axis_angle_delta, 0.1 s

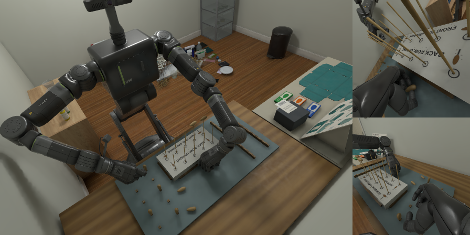R 429 -227 101, -19 54 -82, 94 34 0, 19, tips 16 23 106, 17 70 107, 6 44 74, -10 40 66, -21 39 59. L 582 39 12, 14 -7 -99, 47 88 0, 5, tips 17 -32 106, 18 -61 108, 6 -44 74, -10 -40 66, -22 -39 60. Base. Camera 929 -308 878, -59 35 -72, 60 80 -10

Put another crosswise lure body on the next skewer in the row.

right position: 0.0 0.0 0.0; rotation: -0.80 -0.60 0.02 0.1; gripper: 2.0; thumb: 0.0 0.0 0.0; index: -0.1 0.0 0.0; middle: 0.0 0.0 0.0; ring: 0.0 0.0 0.0; little: 0.0 0.0 0.0
left position: 0.0 0.0 0.0; gripper: 0.4; thumb: 0.0 0.1 0.0; index: 0.0 0.1 -0.1; middle: 0.0 0.0 0.0; ring: 0.0 0.0 0.0; little: 0.1 0.0 0.0
base: 0.0 0.0 0.0
